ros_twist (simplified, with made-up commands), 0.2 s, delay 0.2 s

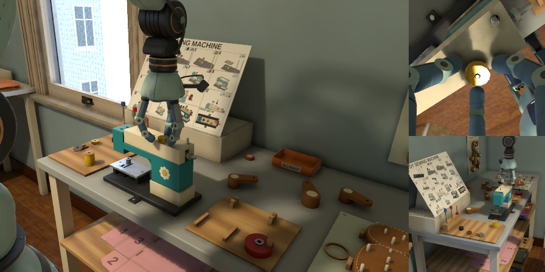R 373 30 166, 0 0 -100, -94 -34 0, 36, tips 0 -26 147, 23 13 147, -22 13 146. Base. Camera -125 -429 435, 76 53 -37, 58 -81 5

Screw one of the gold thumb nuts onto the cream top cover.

twist: {linear: {x: 0.000, y: 0.000, z: 0.000}, angular: {x: 0.00, y: 0.00, z: 0.00}}
gripper: {position: 0.021}
thumb: {thumb_x: 0.000, thumb_y: 0.017, thumb_z: 0.000}
index: {index_x: -0.012, index_y: -0.011, index_z: 0.000}
middle: {middle_x: 0.012, middle_y: -0.006, middle_z: 0.001}
cmd_vel: {linear: {x: 0.000, y: 0.000}, angular: {z: 0.00}}
